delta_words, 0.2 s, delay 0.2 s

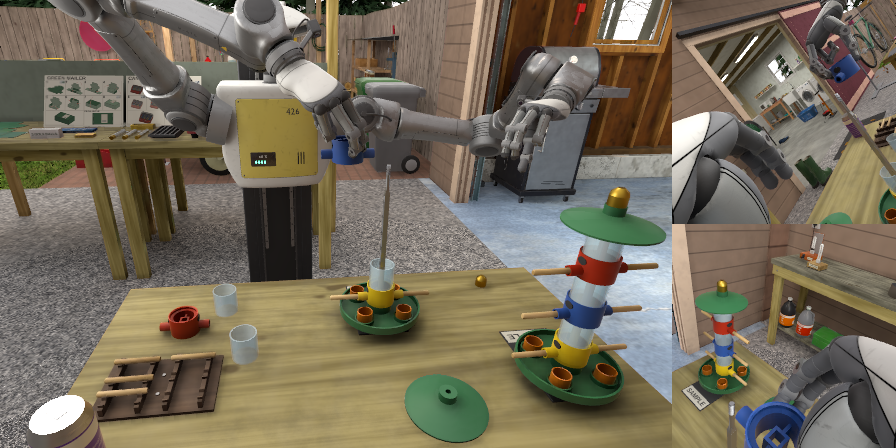R 19 153 674, 37 91 21, 50 0 -87, 46, tips 13 18 134, 26 81 135, 7 81 135, -11 47 60. L 355 200 771, -34 87 -37, 59 50 64, 66, tips 12 -10 134, 25 -92 136, 7 -92 135, -11 -44 72. Base. Camera 513, 1 41 91, 100 -1 0

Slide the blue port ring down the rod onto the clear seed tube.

R right 63 up 12 ccw 1 close 15t502527494i498486497m499487496r500500500 L right 0 open 1t500500500i500500500m500500500r500500499 B500500500
